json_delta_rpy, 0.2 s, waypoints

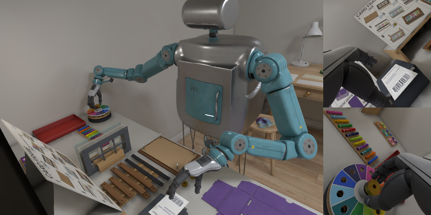R 320 -694 912, 0 0 -100, 96 28 0, 39, tips 15 20 124, 24 74 126, 6 74 125. L 496 198 948, 46 -12 -88, -85 23 -48, 96, tips 15 12 123, 21 -106 124, 4 -106 125. Base. Camera 849 511 1496, -60 -66 -46, -71 70 -8

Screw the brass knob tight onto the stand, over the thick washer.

{"right": {"position": {"x": -0.4, "y": 1.4, "z": 0.0}, "rotation": {"roll": 0.0, "pitch": 0.0, "yaw": -1.0}, "grip": 0.33, "thumb": {"thumb_x": 0.0, "thumb_y": 4.0, "thumb_z": 0.0}, "index": {"index_x": 0.0, "index_y": -7.0, "index_z": -1.0}, "middle": {"middle_x": 0.0, "middle_y": -5.0, "middle_z": 0.0}}, "left": {"position": {"x": 0.1, "y": 0.0, "z": 0.2}}, "base": {"forward": -0.1, "left": -0.2, "turn_left": 0.0}}
